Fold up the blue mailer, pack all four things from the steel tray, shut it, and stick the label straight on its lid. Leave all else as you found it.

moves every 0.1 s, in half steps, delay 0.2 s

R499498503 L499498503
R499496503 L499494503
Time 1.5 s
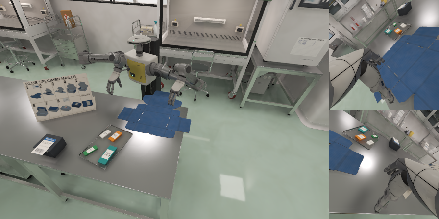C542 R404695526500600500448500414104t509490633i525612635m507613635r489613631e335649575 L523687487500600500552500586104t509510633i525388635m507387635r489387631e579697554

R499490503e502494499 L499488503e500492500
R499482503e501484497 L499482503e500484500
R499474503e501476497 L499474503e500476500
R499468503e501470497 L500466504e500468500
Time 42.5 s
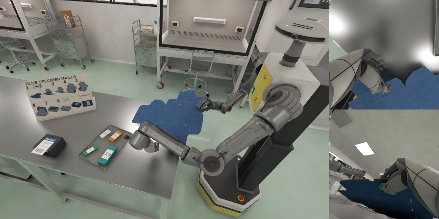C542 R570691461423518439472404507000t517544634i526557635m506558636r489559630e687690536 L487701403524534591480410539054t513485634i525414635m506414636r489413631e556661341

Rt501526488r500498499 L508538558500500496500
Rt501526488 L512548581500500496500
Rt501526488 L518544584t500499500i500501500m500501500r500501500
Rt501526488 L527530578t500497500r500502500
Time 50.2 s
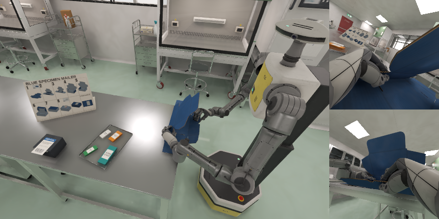C542 R568719462433537436443419514000t517542634i524555634m507557635r489560631e687692531 L518715436521535591586538465000t517458633i524445634m507441636r489436630e600691336

Rt496528488 Lt498478491
Rt496528488 Lt498478491m500516493
Rt496528488r500496498 Lt498478491
R491498495497502495500t496528488 L504496509497500488500t497478491
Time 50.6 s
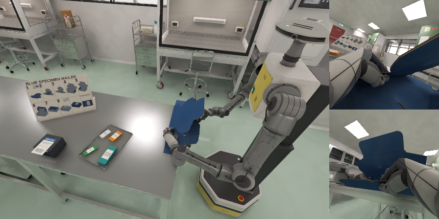C542 R568719463433537436443419514000t517542634i524555634m506557635r489559631e687692531 L520717436521534592579549463000t517458633i524445634m506440636r489436630e603694341

R488494497497502488500t496528488 L494486512492494475500t497479491
R486492498496500482500t496528487 L488482512492492469500t498478491
R484490499494500478500t496529487 L486482511493490468500t498478490m496515492
R481486498491500473500t496529487i499494497r500496498 L485482510493490472500t498478490i499508496e454458455
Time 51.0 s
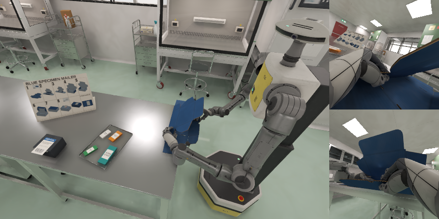C542 R568718463434539436439422515000t517542634i524555634m506557635r489559631e689693529 L519716436522535591584542464000t517458633i524445634m509441636r489435630e601693338

R479482499492500469500t496529488 L486486509494492474500t498478491m497516492e447452459
R479482501492502464500t496529487i499495498e520532362 L486490509495492476500t497478491r500501500e446450466
R478484504491502462500t496529487r500497499e498530359 L486492509493492477500t497479491i498508497e443448470
R477486507491502462500t496529487 L486494509493492477500t497479491e453460481
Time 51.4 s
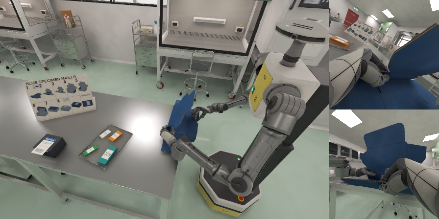C542 R564716463443548433425436518000t517542634i524554633m506557635r489560631e694697516 L514713438522534591593522469000t517458633i525445634m506441636r489435630e592684329

R475490508492502464500t495529487e461518432 L486496509494492478500t497479491r500501500e477484498
R473492509492502464500t495529487e451514472 L488498508495494480500t497479491
R473494509491502462500t495529487r500496498e445512496 L489498510495494480500t497479491
R473496509491502462500t495529487e441510511 L492498506496494487500t496479491m501516491r500501500
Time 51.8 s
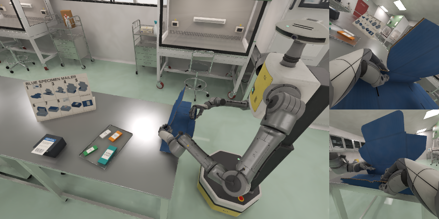C542 R560714463457557429411460522000t517542634i524555634m506557635r488560631e691702494 L510711439523534591596506474000t517458633i524445634m505441637r489436630e583677326

R471498509492502464500t495529487e437508526 Lt496479491
R471500509492502464500t495529487r500497499e435504540 Lt496479491
R473504509491500462500t495529487e431500551 L504500503499500498500t496479491r500502500
R473510509491500462500t495528487e430498545 Lt496479491
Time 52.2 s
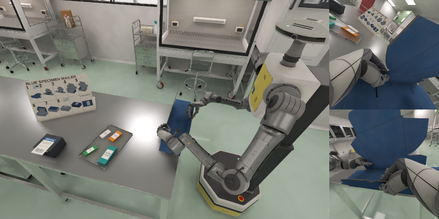C542 R555713465473561425404487524000t517542634i525555634m506557635r488559630e679704497 L508711440523534591597496477000t517458633i524445634m509442636r489436630e585679328

R473514509493500463500t495528487e431498531 Lt496479491
R475518508493500463500t494528488i498492497e433494532 Lt496479491m495516491r500503499
R477520507493500461500t494527488i498491496e434490534 Lt496479491i499507497
R480524505493500461500t494526488i498489495e437490526 Lt496479491
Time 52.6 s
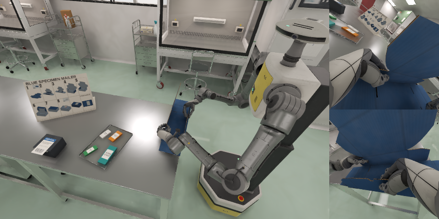C542 R550713466489560421404515524000t517543634i525557635m506557635r488558630e665703506 L508711440523534591597496477000t517458633i524445634m510442636r489437631e585679328

R483526506493500461500t494525489i498488495 Lt496479491
R491520504496500473500t493525489 Lt497479491
R496508502498500487500t493524489m500493496 L504496503t496482493i498506498m496514492
Rt493525489 Lt497479491i498507497m496515491
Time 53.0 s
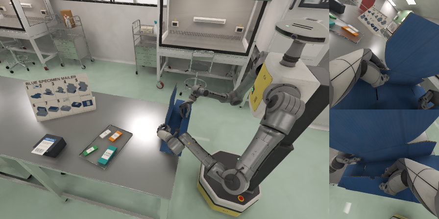C542 R545716467506555417412542522000t518544633i525559635m506556635r488557630e651701512 L508712440523534591597496477000t517458633i525445634m510443636r489439630e585680329

Rt493525489 Lt497479491i498508497
Rt493525489 Lt497479491
Rt493525489 Lt497479491m503513493
R506502499504500509500t493526489m499494497 Lt496479491r501500501
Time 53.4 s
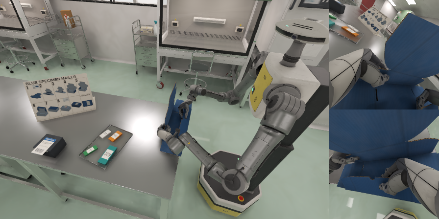C542 R545716468509554416415547522000t517544634i525559635m507555635r488556630e648700513 L508711440523534591597496477000t517458633i524445635m502443636r489440630e585680329

R516496497507500523500t493526489 Lt496479491
R522490496509500533500t493525489 Lt496480491i498509496m501514492r500501500
R524488495508500536500t493524489i497486494 L504498503499500498500t496480491r500502500
R526490494508500534500t493524489 L500498504497498493500t496480492
